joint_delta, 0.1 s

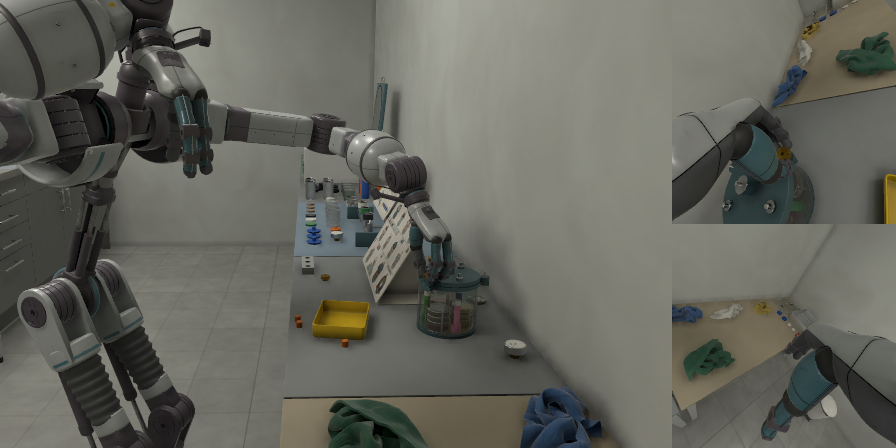R joints 126 81 -72 139 80 -115 90, 460 -386 1298, -1 1 -100, 75 -66 -1, 119, tips 21 -14 152, 30 130 154, 6 130 155. L joints 99 52 -91 100 71 -47 17, 761 176 967, 0 1 -100, -80 60 1, 19, tips 22 -40 153, 34 -77 154, 9 -80 154. Torso joints 505. Base. Camera 953 -1176 1417, -29 93 -24, 95 30 1

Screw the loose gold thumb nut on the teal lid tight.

R498500498500498501500500t500500500i500500500m500500500 L494493509448677511217485t499495499i500502500m500503499 T501 B500500500
